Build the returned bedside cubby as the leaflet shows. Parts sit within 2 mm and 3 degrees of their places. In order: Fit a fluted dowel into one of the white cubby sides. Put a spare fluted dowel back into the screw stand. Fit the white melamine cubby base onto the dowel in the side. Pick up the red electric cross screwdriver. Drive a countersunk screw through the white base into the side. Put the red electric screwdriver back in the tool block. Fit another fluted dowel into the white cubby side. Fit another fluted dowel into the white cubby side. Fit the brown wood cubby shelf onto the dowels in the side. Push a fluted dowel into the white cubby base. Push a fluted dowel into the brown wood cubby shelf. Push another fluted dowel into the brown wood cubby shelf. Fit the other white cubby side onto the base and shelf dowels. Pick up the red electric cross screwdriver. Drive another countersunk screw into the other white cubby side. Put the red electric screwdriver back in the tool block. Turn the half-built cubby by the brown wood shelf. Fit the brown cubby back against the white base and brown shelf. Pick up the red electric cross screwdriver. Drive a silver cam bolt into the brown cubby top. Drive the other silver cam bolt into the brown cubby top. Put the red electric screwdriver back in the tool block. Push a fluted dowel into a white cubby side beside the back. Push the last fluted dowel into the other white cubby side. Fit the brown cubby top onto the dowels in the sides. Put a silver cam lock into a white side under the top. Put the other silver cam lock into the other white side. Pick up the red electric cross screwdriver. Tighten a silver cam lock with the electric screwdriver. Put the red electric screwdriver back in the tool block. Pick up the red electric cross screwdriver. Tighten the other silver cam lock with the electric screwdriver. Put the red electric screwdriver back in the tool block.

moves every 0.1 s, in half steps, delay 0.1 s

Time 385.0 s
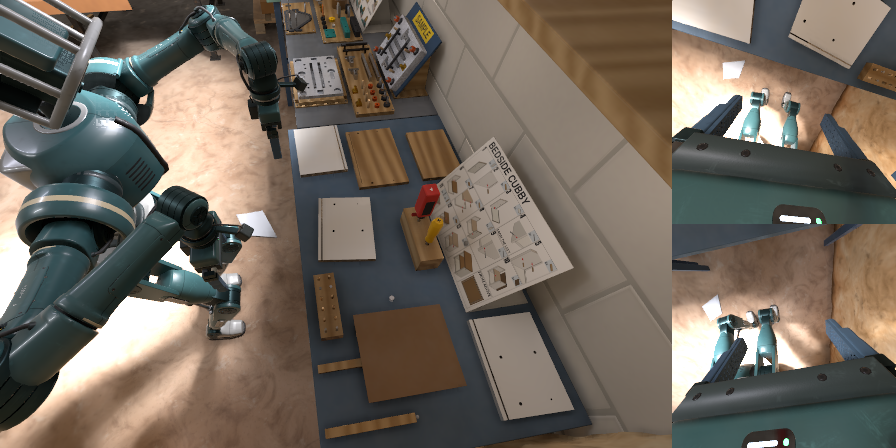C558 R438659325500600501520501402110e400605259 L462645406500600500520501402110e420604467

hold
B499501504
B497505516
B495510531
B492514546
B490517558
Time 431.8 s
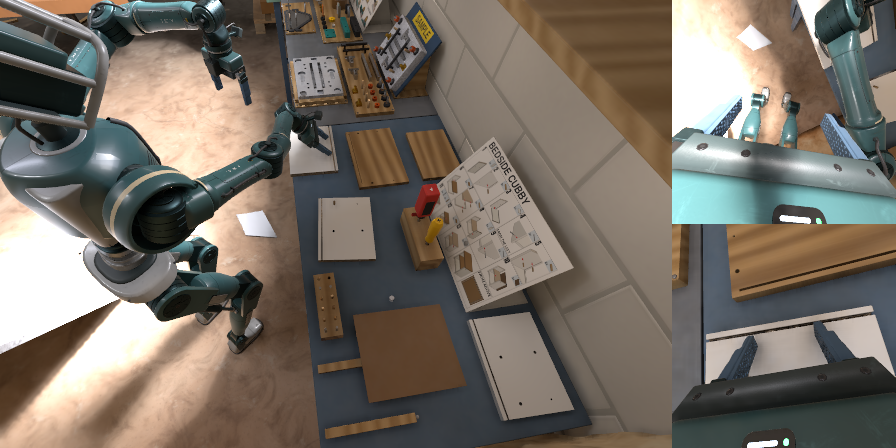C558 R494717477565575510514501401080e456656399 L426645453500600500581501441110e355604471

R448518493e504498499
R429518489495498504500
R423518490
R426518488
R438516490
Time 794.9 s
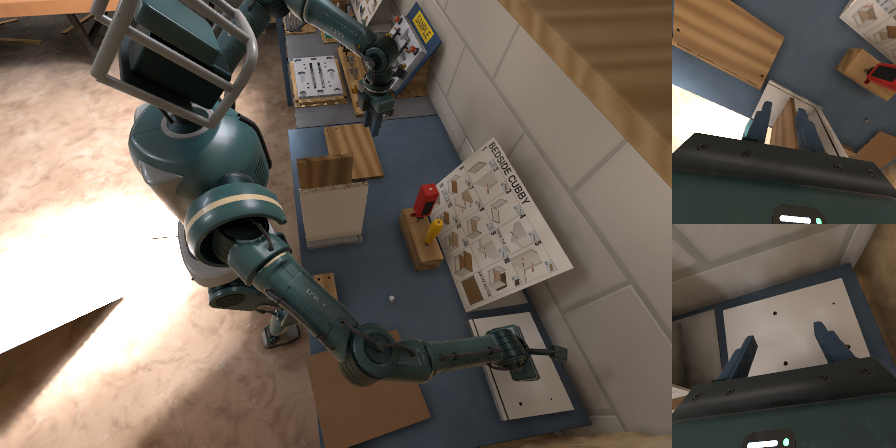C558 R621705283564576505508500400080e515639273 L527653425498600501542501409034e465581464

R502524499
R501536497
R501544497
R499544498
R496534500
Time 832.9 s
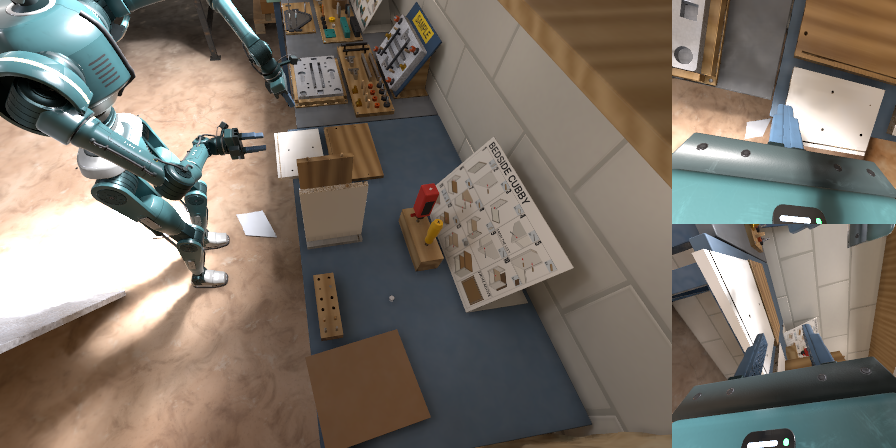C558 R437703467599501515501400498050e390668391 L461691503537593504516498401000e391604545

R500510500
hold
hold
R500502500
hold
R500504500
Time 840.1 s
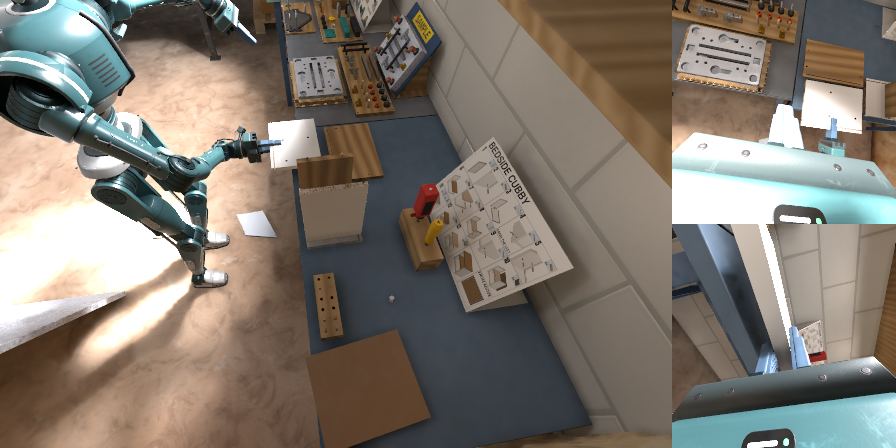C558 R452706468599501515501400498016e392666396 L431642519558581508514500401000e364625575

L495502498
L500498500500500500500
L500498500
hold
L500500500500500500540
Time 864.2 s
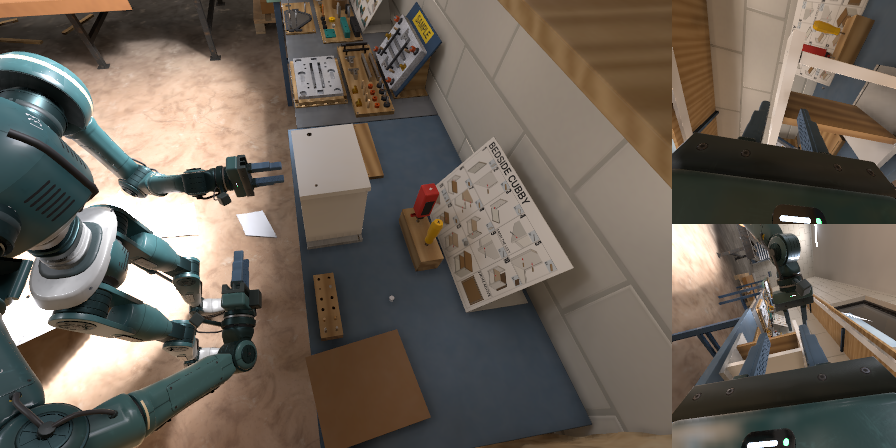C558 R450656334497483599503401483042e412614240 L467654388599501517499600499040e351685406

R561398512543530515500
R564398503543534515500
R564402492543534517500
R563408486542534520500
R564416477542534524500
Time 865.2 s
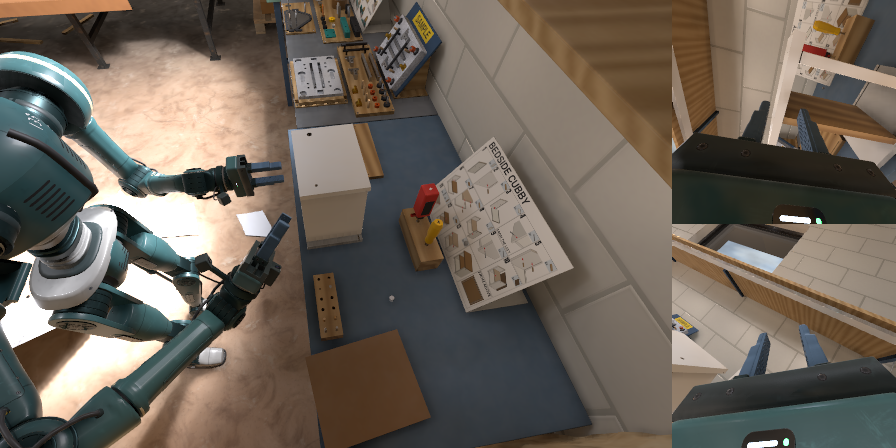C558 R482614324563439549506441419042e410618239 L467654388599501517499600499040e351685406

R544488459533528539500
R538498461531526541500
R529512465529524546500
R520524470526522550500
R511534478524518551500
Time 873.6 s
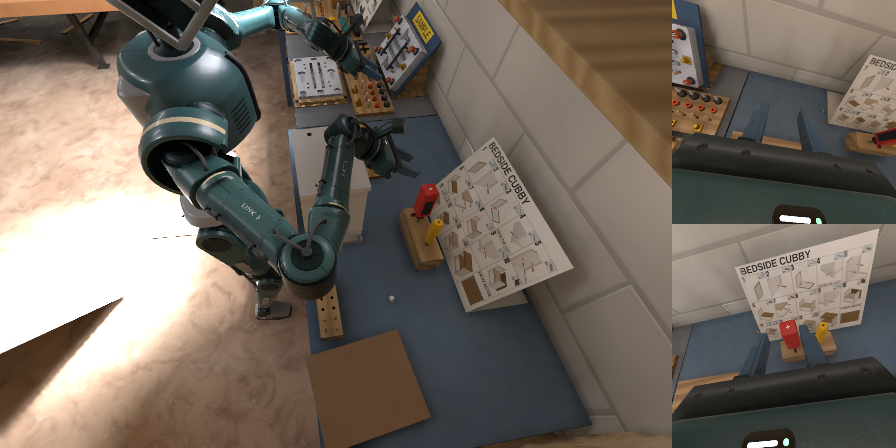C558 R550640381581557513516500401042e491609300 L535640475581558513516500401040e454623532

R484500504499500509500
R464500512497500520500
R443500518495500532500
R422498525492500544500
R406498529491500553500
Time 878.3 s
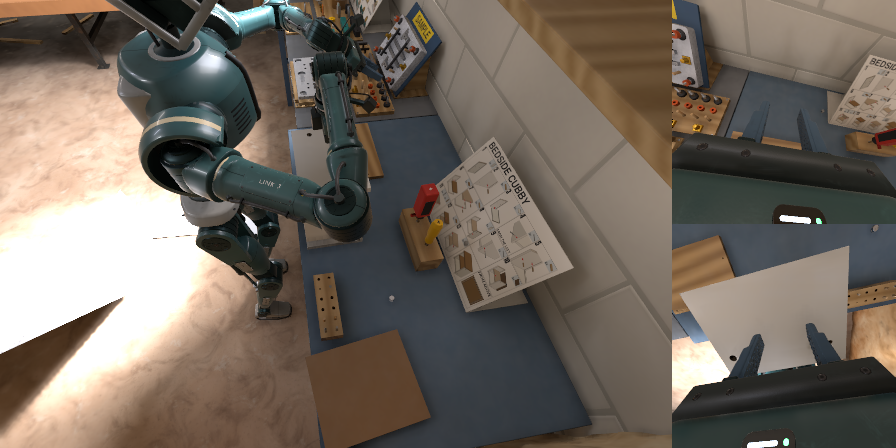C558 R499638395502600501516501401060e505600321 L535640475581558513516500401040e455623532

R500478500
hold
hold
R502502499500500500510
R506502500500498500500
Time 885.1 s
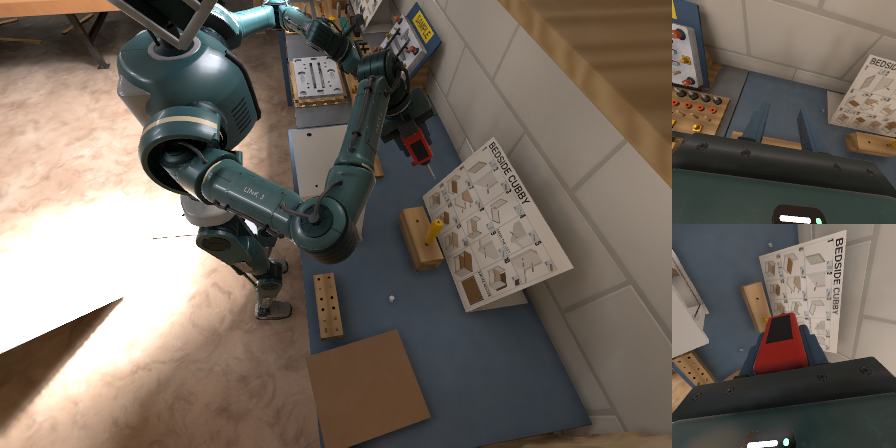C558 R546622380556582507581443516042e496597306 L535640475581558513515500401040e454623532

R485478500502500488500
R494490500500500496500
hold
hold
R496502495501502502500
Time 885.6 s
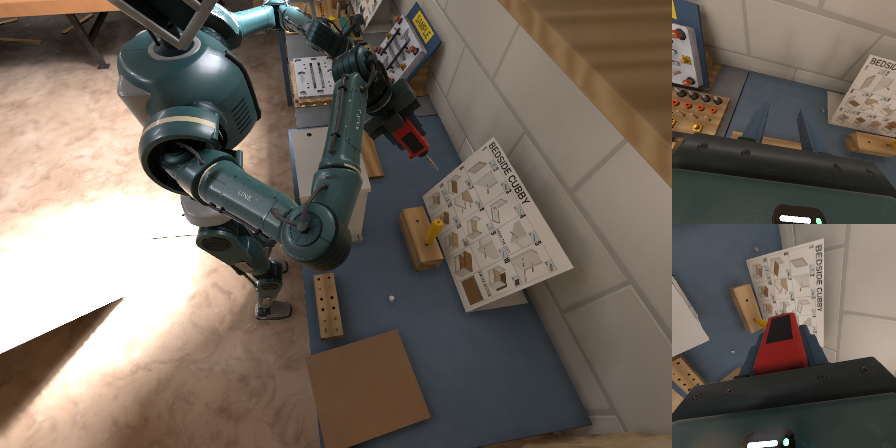C558 R544618380563577507576437516042e495596305 L535640475581558513516500401040e454623532

R489508489501506504500
R474520474504514509500
R460534460506520515500
R447548443508528520500e467514461
R438556432508534527500e457516452
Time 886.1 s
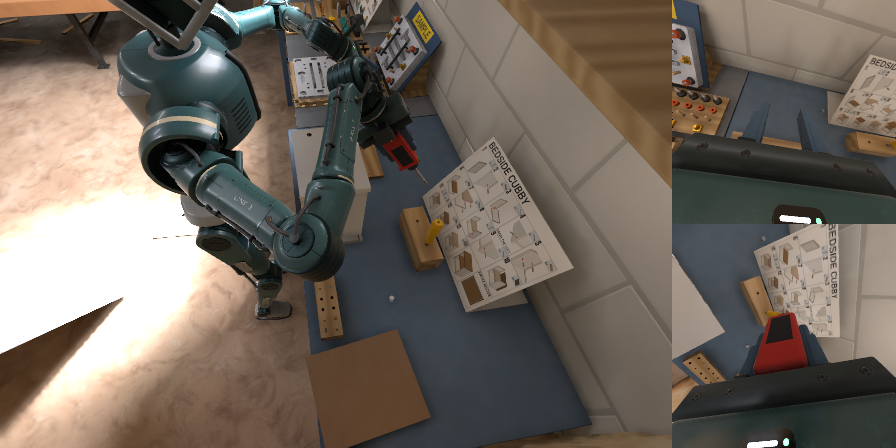C558 R536626371555583501583445501042e490599299 L535640475581558513515500401040e454623532

R433558428509536529500e450520451
R431560429510536530500e444522451
R431562429510538530500
R431560430509538529500
R430560431509536529500
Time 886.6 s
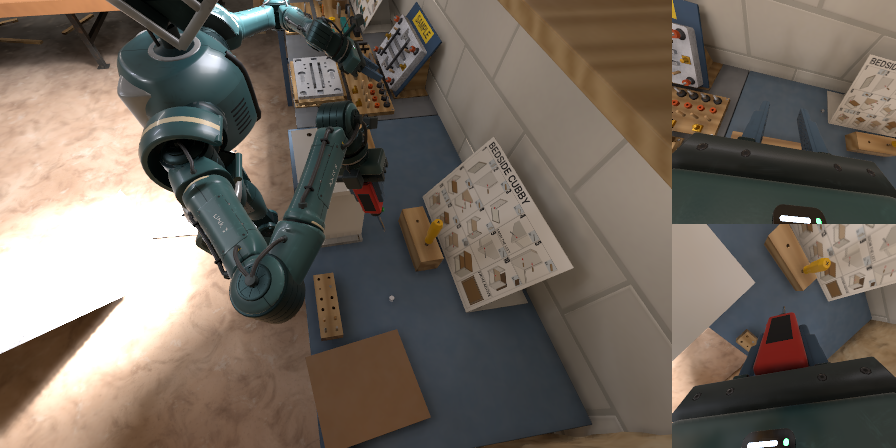C558 R518642352530595495589470466042e474605286 L535640475581558513515500401040e454623532

R430558431509536529500
R430558433509536529500
R434558438508534527500
R448554450506528521500
R461550462504520516500
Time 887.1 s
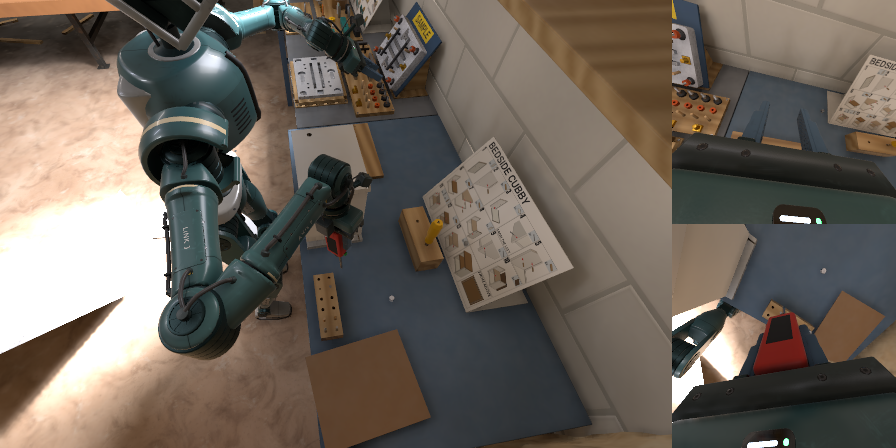C558 R500659335504600497578495438042e452608277 L535640475581558513515500401040e454623532

R478540478504512509500
R490530491501506504500
R499516496
R500506500
hold
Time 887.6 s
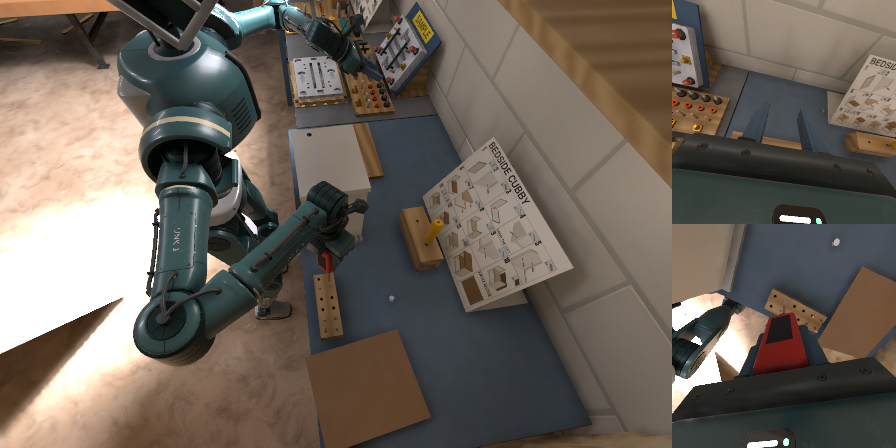C558 R498666331500600499575499434042e447608276 L535640475581558513516500401040e455623532

hold
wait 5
R502498499
R504500499
R504506499501500502500
R503512497
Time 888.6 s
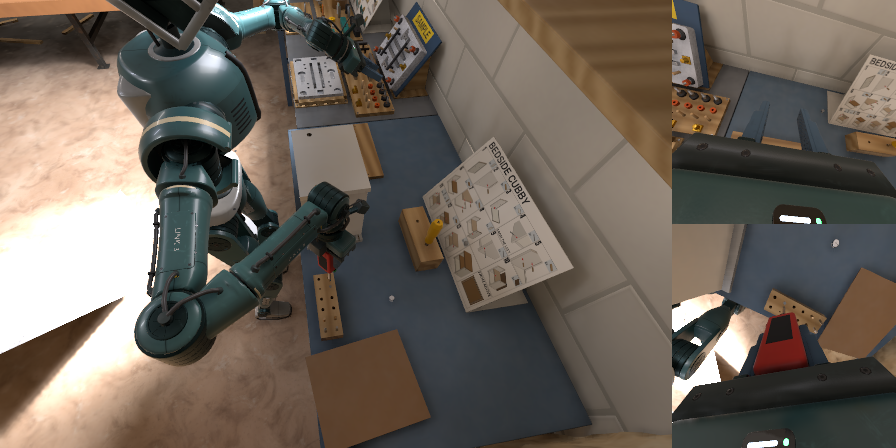C558 R498667331499600499575500434042e448608276 L535640475581558513516500401040e455623532

R503518497
R501524497
R500522500
R500514500
R500506500
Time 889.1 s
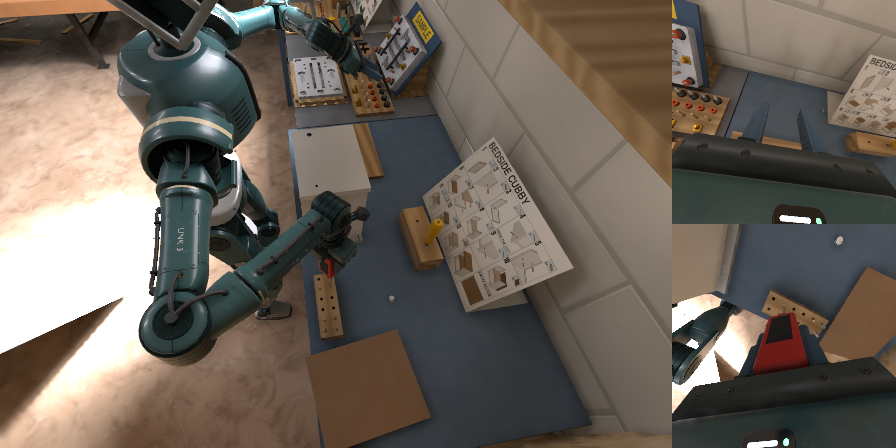C558 R499672331499600499575500434042e449609276 L535640475581558513516500401040e455623532

hold
hold
hold
R498502501
R498506501
R500510500
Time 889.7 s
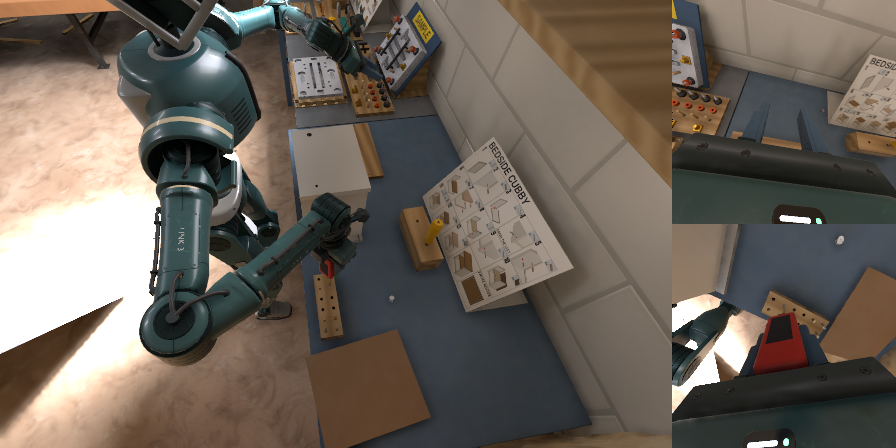C558 R499674331499600499575500434042e449609276 L535640475581558513516500401040e455623532

R500510500
R500508500
hold
R500506500
L500500500
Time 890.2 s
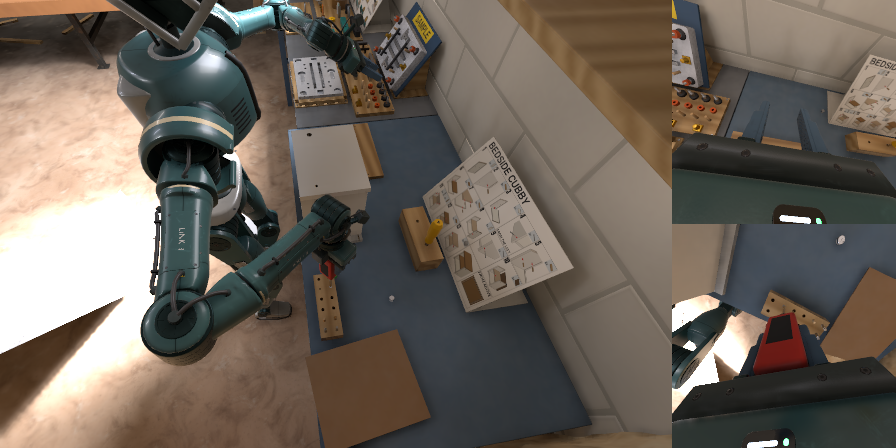C558 R499675331499600499575500434042e449609276 L535640475581558513516500401040e454623532

R498504501
hold
hold
hold
hold
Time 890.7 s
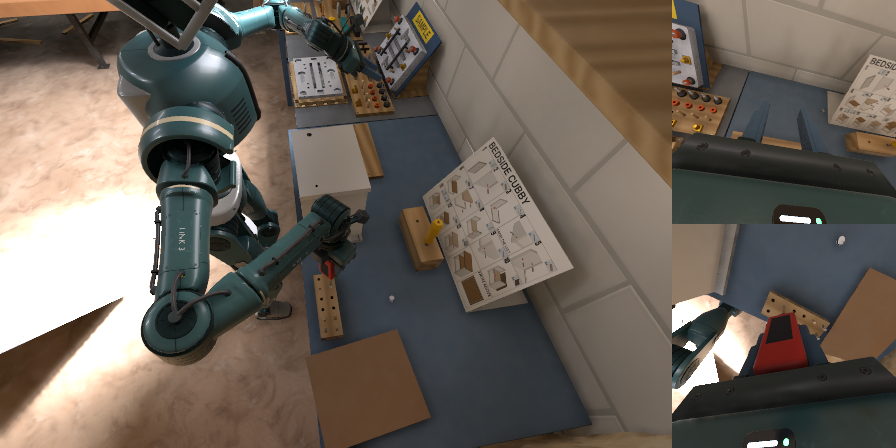C558 R499675331499600499575500434042e449609276 L535640475581558513516500401040e454623532

hold
hold
hold
hold
hold
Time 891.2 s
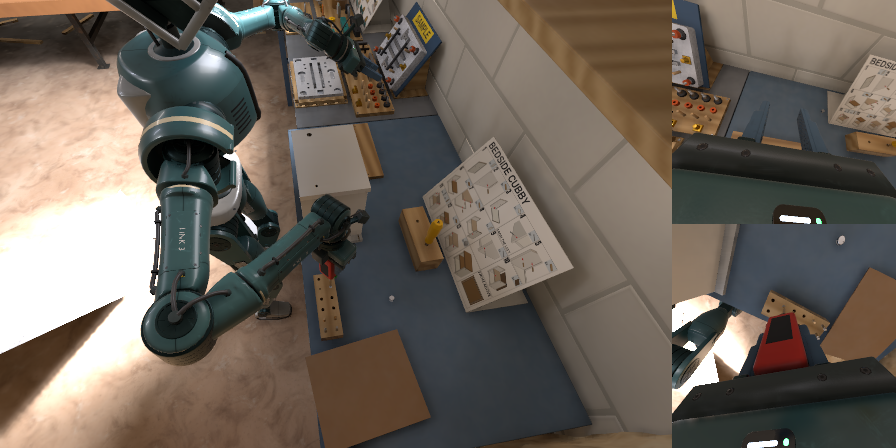C558 R499675331499600499575500434042e449609276 L535640475581558513516500401040e454623532

hold
hold
hold
hold
hold
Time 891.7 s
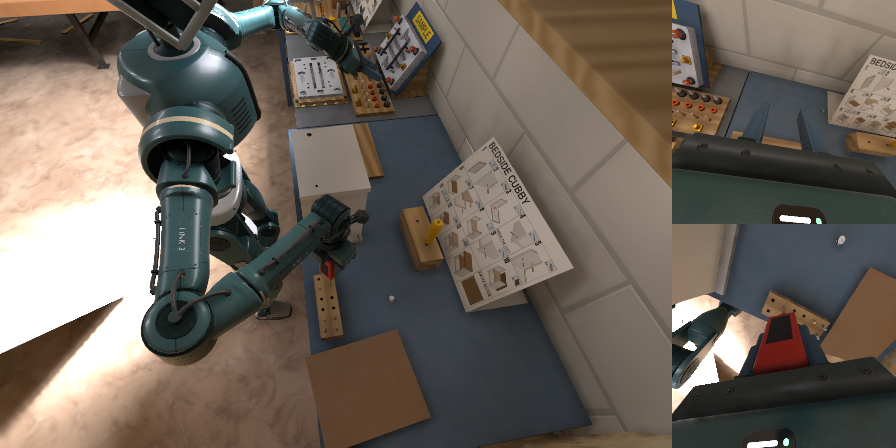C558 R499675331499600499575500434042e449609276 L535640475581558513516500401040e454623532

hold
hold
hold
hold
hold
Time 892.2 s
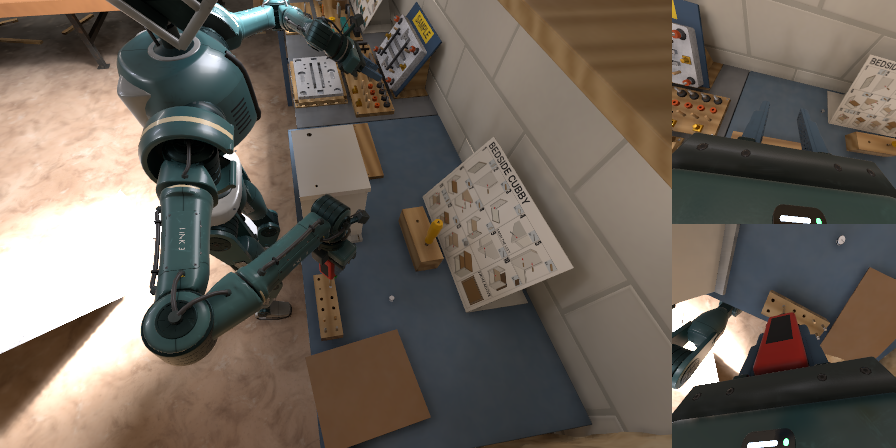C558 R499675331499600499575500434042e449609276 L535640475581558513516500401040e454623532

hold
hold
hold
hold
hold
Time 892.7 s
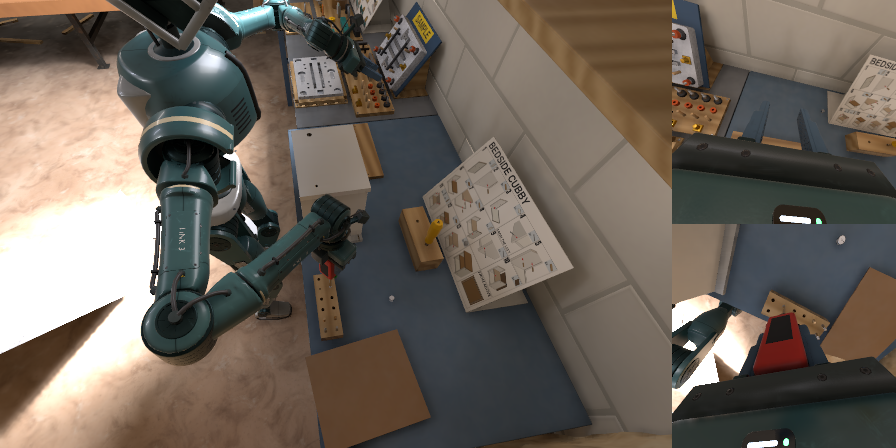C558 R499675331499600499575500434042e449609277 L535640475581558513516500401040e454623532

hold
hold
hold
hold
hold
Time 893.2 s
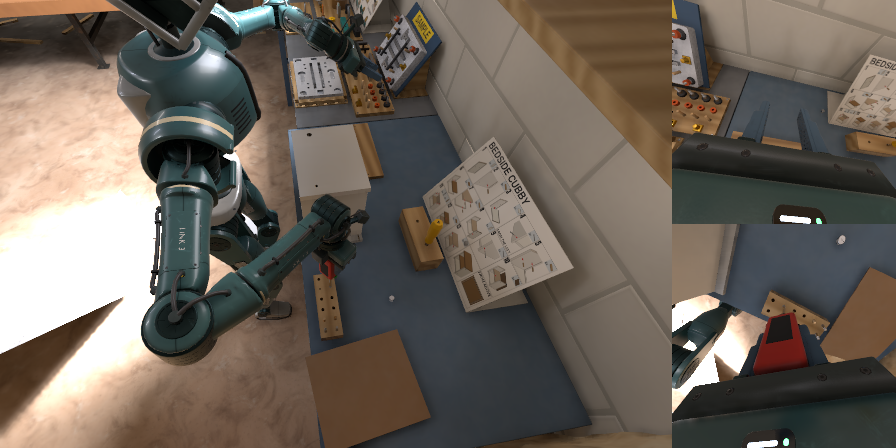C558 R499675331499600499575500434042e449609277 L535640475581558513516500401040e454623532

hold
hold
hold
hold
hold
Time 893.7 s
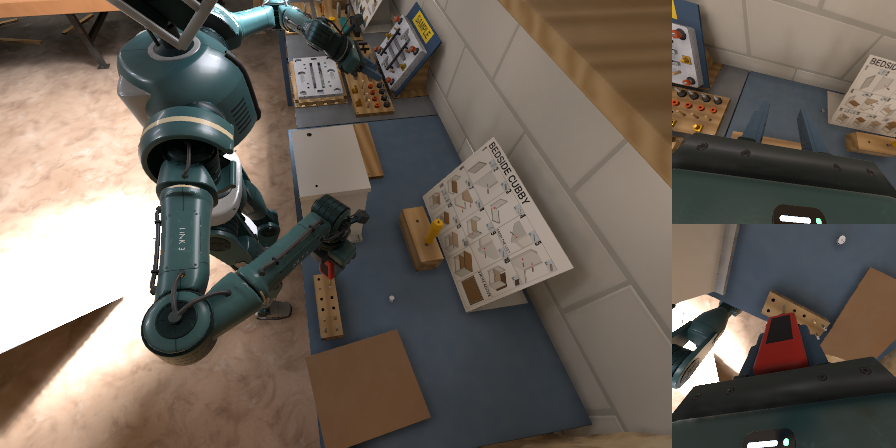C558 R499675331499600499575500434042e449609277 L535640475581558513516500401040e454623532

hold
hold
hold
hold
hold
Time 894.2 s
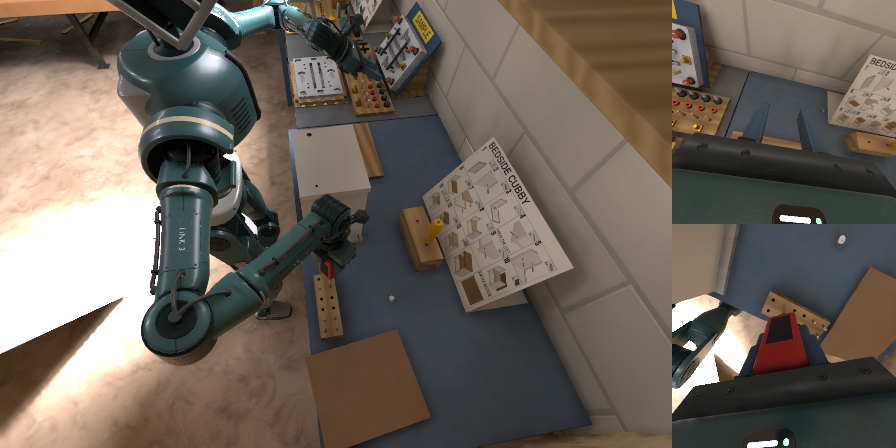C558 R499675331499600499575500434042e449609277 L535640475581558513516500401040e454623532

hold
hold
hold
hold
hold
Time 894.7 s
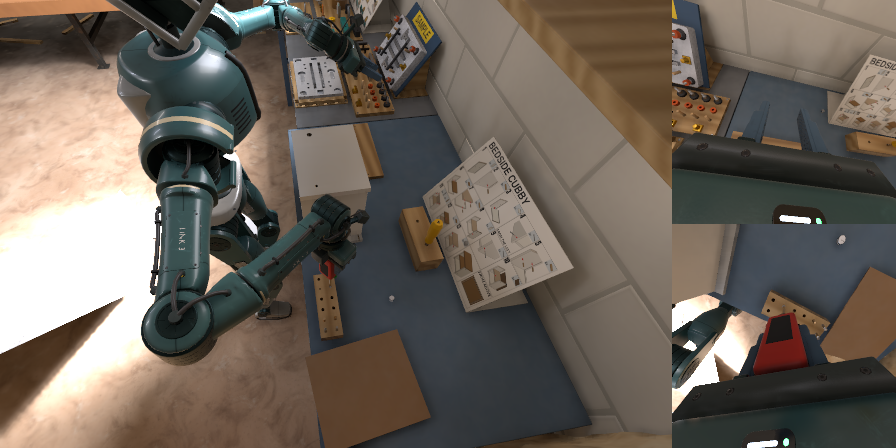C558 R499675331499600499575500434042e449609277 L535640475581558513516500401040e454623532

hold
hold
hold
R500498500
R500490500
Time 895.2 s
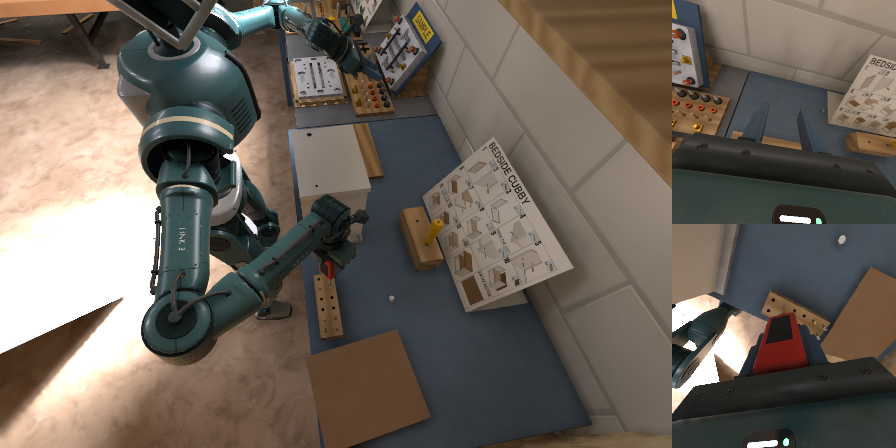C558 R499675331499600499575500434042e449609277 L535640475581558513516500401040e454623532

R500472500
R500454500
R500444500
R502444499
R502460499
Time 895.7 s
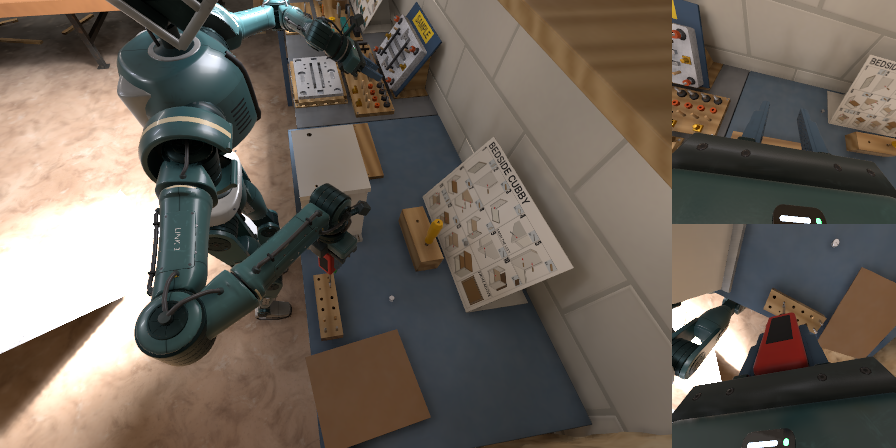C558 R499662331499600499575500434042e448608276 L535640475581558513516500401040e454623532

R500480500
R500492500
hold
hold
R501492502
R500482500
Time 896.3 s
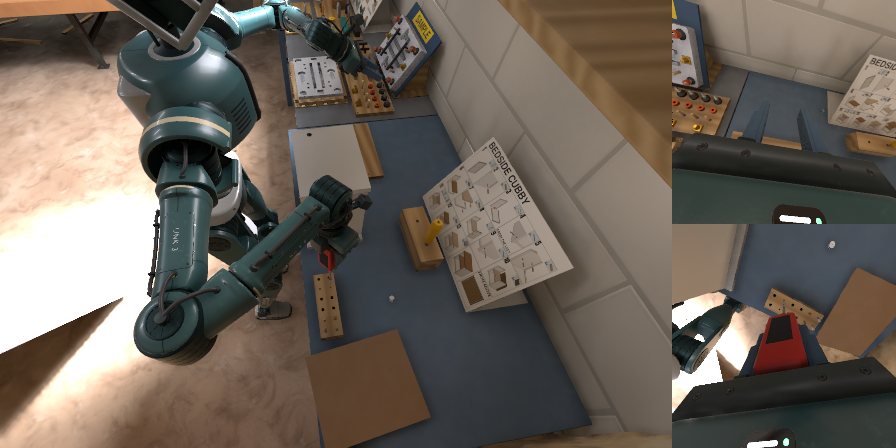C558 R499661331499600499575500434042e448608276 L535640475581558513516500401040e454623532

R500464500
R500450500
R501448502
R501456502
R500472500
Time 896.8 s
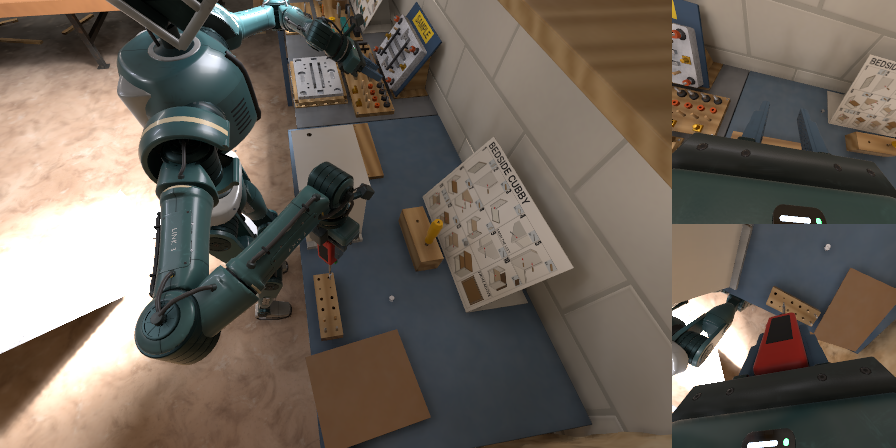C558 R499650331499600499575500434042e449607277 L535640475581558513516500401040e454623532

R500488500
hold
hold
hold
B498496500
B496489500
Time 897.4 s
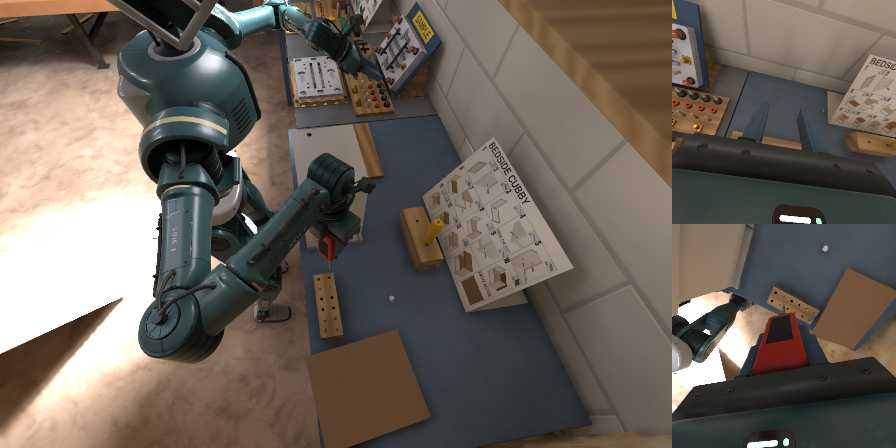C558 R499648331499600499575500434042e450607276 L535640475581558513516500401040e454623532

B493481499
B491474499
B489470500
B488468500
B488469499
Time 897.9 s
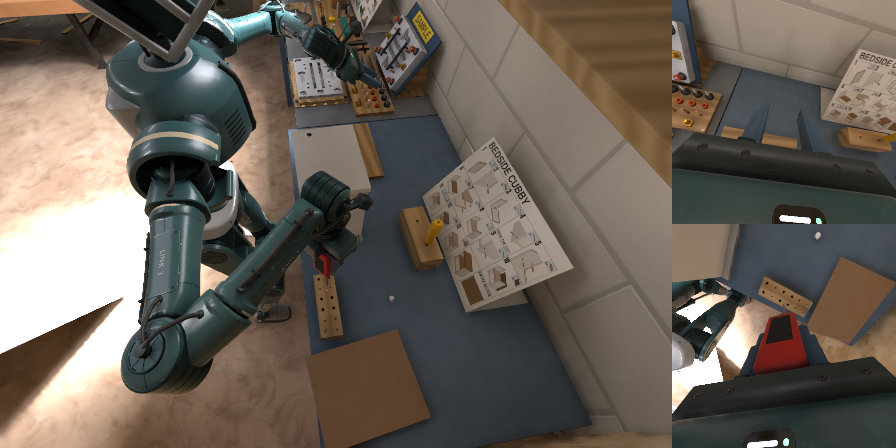C558 R496648316499600499575500434042e446607262 L532640460581558513515500401040e452623517

B490472499
B492477500
B494484500
B497491500
hold
